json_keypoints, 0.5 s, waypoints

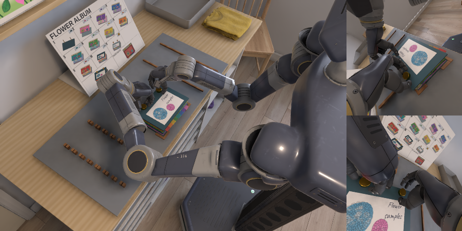R 538 -60 83, 0 0 -100, 96 -27 0, 34, tips 12 22 124, 25 72 126, 6 70 124, -10 40 60, -22 40 54. L 540 50 81, 0 0 -100, 29 96 0, 32, tips 18 -24 124, 24 -71 125, 6 -70 125, -10 -40 60, -22 -40 54. Base. Camera 162 547 941, 24 -51 -83, -85 -53 7
{"right": {"points": [538.0, -59.5, 202.9, 512.4, -52.5, 82.8, 564.6, -66.8, 83.0], "thumb": [12.0, 22.0, 123.7], "index": [25.1, 71.6, 125.7], "middle": [5.9, 70.4, 124.3], "ring": [-10.3, 40.4, 59.8], "little": [-21.5, 39.8, 54.3]}, "left": {"points": [539.9, 50.0, 201.2, 547.3, 75.0, 81.2, 532.2, 25.2, 81.1], "thumb": [18.0, -23.7, 124.0], "index": [23.7, -71.2, 124.9], "middle": [5.5, -70.2, 125.0], "ring": [-9.9, -40.5, 59.7], "little": [-21.6, -40.0, 54.1]}, "base": [0.0, 0.0, 0.000]}

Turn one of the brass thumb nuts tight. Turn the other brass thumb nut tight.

{"right": {"points": [537.8, -62.4, 203.2, 511.0, -66.4, 83.1, 564.8, -57.8, 83.2], "thumb": [14.3, 21.5, 124.3], "index": [24.2, 71.5, 124.8], "middle": [6.6, 71.6, 125.3], "ring": [-10.3, 40.5, 63.9], "little": [-21.0, 39.5, 57.9]}, "left": {"points": [538.0, 50.9, 201.5, 545.9, 76.6, 81.5, 529.5, 25.5, 81.5], "thumb": [15.3, -22.1, 124.0], "index": [23.8, -72.0, 125.0], "middle": [6.5, -71.1, 125.1], "ring": [-9.9, -40.7, 64.8], "little": [-21.0, -39.7, 57.9]}, "base": [-0.2, -0.1, 0.000]}
